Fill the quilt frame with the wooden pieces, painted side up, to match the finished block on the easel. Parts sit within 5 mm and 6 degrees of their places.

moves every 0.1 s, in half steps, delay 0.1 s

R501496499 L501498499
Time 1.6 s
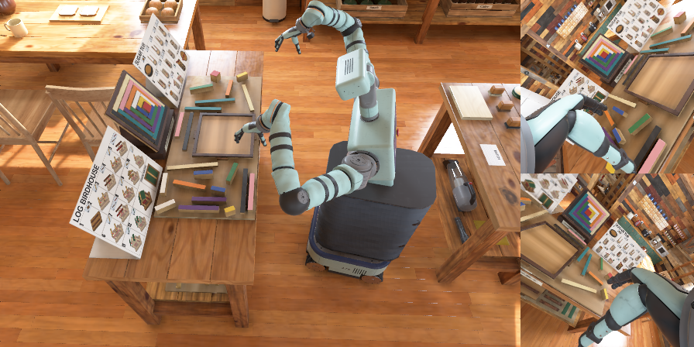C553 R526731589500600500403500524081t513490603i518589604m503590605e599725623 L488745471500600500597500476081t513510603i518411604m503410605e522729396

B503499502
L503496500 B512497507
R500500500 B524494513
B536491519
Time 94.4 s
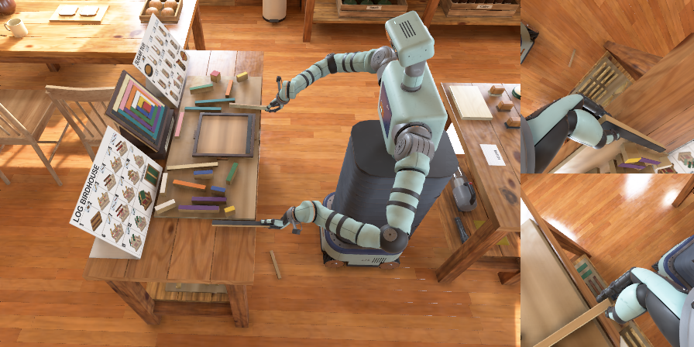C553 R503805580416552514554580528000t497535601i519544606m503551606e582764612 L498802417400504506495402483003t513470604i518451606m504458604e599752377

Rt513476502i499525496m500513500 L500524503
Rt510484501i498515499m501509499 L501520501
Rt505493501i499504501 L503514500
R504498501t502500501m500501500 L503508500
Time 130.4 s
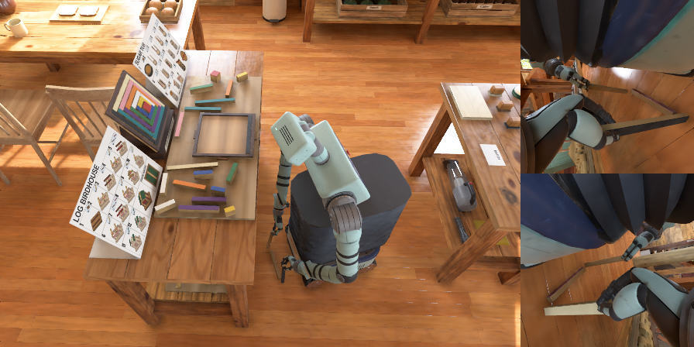C553 R514959490460590485528496404000t510534603i517537602m501552606e533860560 L526959437444582488518498402008t512471604i518451605m503451605e586861392

R501508499
R503502500
hold
hold
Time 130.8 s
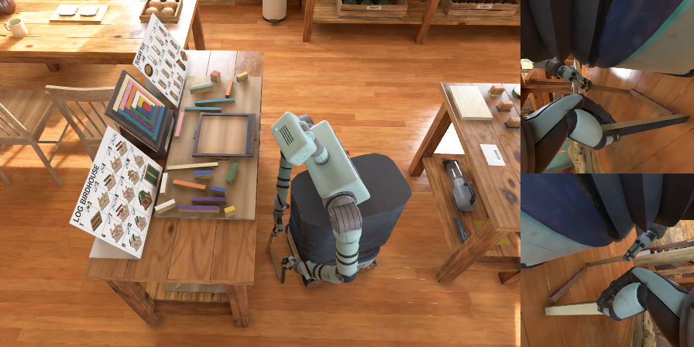C553 R514962490460590485528497404000t510534603i517537602m501552606e533861557 L527959437444582488518498402008t512471604i518451605m503451605e585861393

R500498500t503519491m503483491
L500498500
hold
R506498500503492503500t503519492m501484492 L499498501
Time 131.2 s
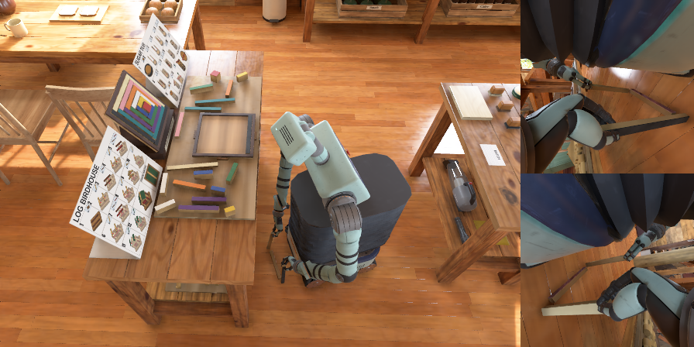C553 R514962490460590485528497404000t510534603i517536602m504553607e533861556 L527959437444582488518498402008t512471604i518451605m503451605e585861393

R510500501506484505500
R511500499506482505500 L499498501
R510500498505482507500 L497498503
R513500498505482507500t505520491
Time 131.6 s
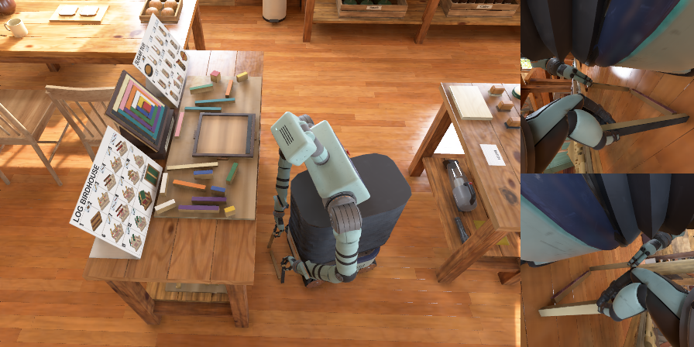C553 R516962489458590484539501408000t509534604i517536601m505553607e531861556 L526960438444582488518498402008t512471604i518451605m503451605e585862393

R513498498506482505500 L500498503
R507498495 L499498504
R504498493 L499498507
R503498494497498500500 L499498504501502499500
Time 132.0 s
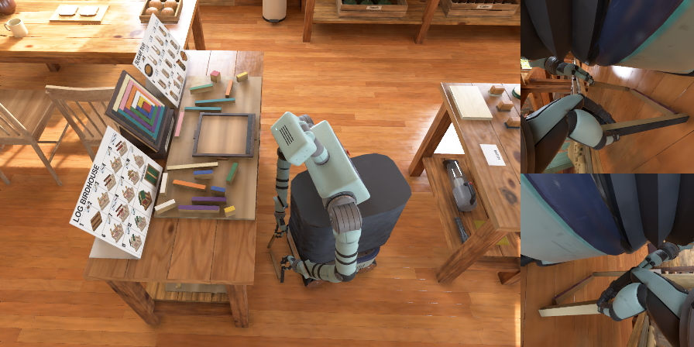C553 R517963489457589483547506412000t509534603i517536601m505553607e529860556 L526960439444582488518498402008t512471604i518451605m503451605e584862394

R501496499494498500500 L500498500503502500500
R501498501493498499500 L501498499507504501500
R500498503490498499500 L500496500509506502500
R500498500487498499500 L500496500511508502500
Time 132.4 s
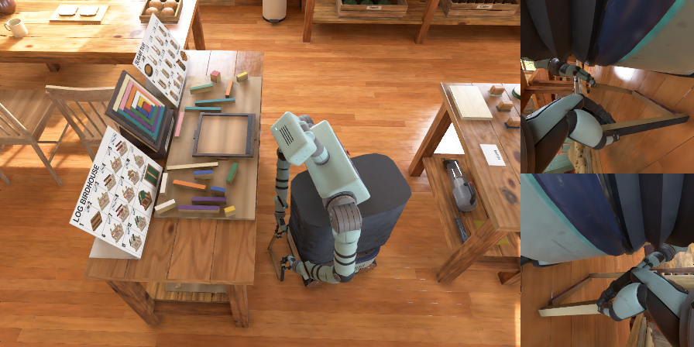C553 R518963488458588478549501413000t509534603i517536601m505553607e529861555 L525960439444582493515502401008t512471604i518451605m503451605e582862393

R499498501487498499500t506520491 L501498499510508501500
L500498497507504501500
R500498500
hold
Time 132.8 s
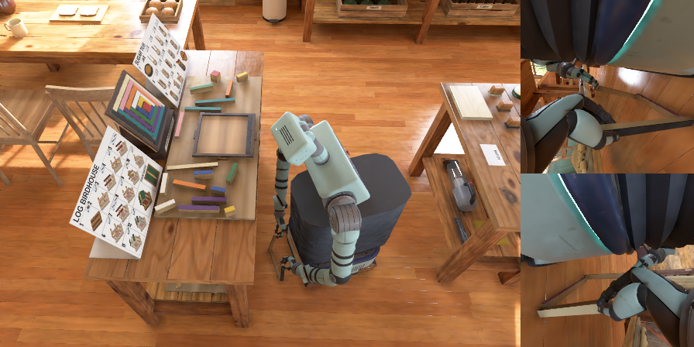C553 R518963488459586472549495413000t509534603i517536601m505553607e528861554 L525960439443582500511508401008t512471604i518451605m503450605e579861391

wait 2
Rt506513495i500498499m499486493 Lt504478491m500509495
L500496500
R499498499 L499496499
Ri499498499
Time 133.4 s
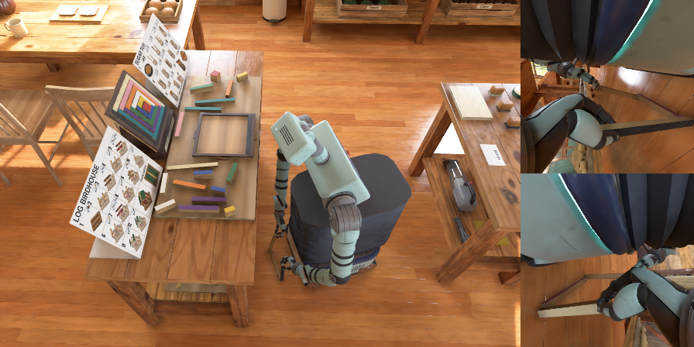C553 R518963488458586472549495413000t510533604i517536602m505553607e528861554 L525960439443582500511508401008t512471604i518451605m503450605e578861391

hold
hold
R501496499497504500500
R503496494496508499500 L500498503501502501500
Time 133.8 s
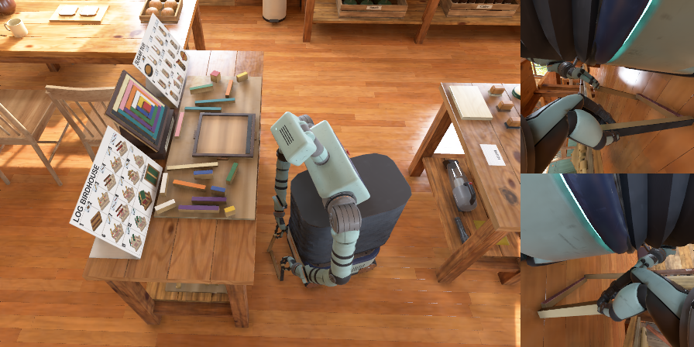C553 R517963488458586472549495413000t509533604i517536602m504553607e528861554 L525960439443582500511508401008t512471604i518451605m503450605e578861391

R503496494496506499500 L499498504504502501500
R503496497497504500500 L500498503503502500500
L500496503503502500500
L499496504504502501500
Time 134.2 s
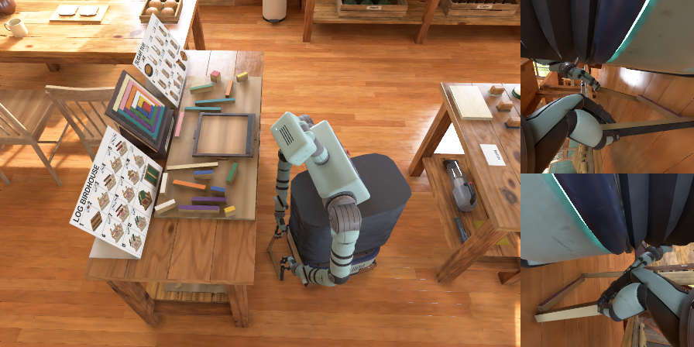C553 R518963487458586471545493411000t509533604i517536602m504553607e531862553 L525960439443582502510510401008t512471604i518451605m503450605e577861391

L500496503501502501500
R501498499t508514495
hold
L500498500
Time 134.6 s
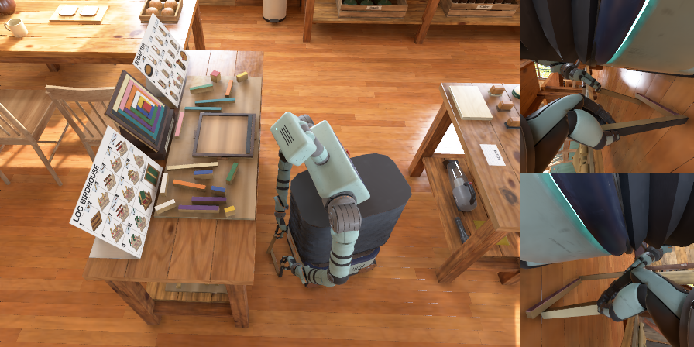C553 R518963487458586471545493411000t509533604i517536602m504553606e531862553 L525960440442582504509511401007t512471604i518451605m503451605e577861391

hold
R499494501t505515494m500487494 L501496499
R491482498 L504486493
R486470495m500486494 L504476487
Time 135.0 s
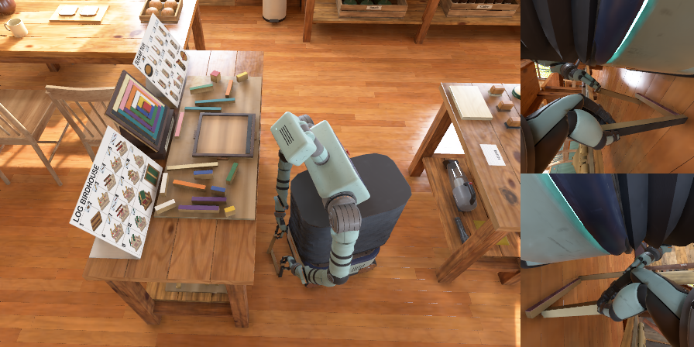C553 R517962487458586471545493411000t509533604i517536602m504553606e531862553 L525959439442582504509511401007t512471604i518451605m503451604e576861391

R483464498t505514495 L496470483
R482466502500502500500 L491468483
R480476501504510496500 L487476491496496499500
R477486498507516490500 L484486499491494498500
